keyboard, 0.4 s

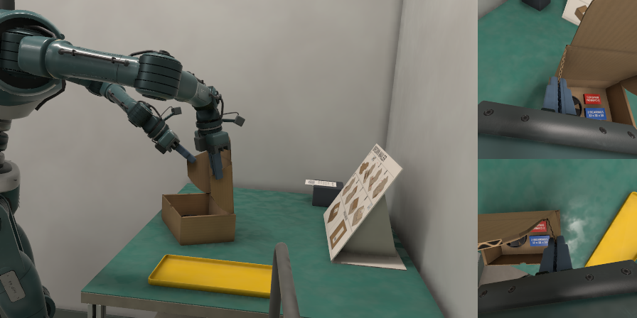R -40 293 1301, 20 97 10, 52 -2 -86, 2. L -131 297 1514, 76 63 17, 21 2 -98, 2. Base. Camera 1251, 1 19 98, 100 -6 0

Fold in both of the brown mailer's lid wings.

R> a20 f10 w3 i6 e13 l7 x2 L> a10 f10 s17 i1 q13 l9 x2
